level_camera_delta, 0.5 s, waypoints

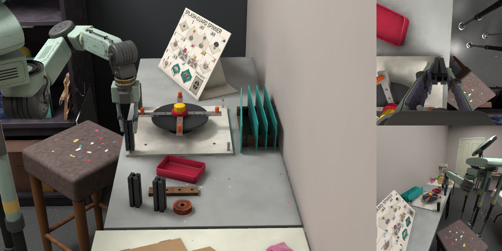R -205 810 1520, 0 100 0, -100 0 0, 27. Base. Camera 908, -1 47 88, 100 2 0

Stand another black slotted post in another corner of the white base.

R500525500500500500473 B500500500
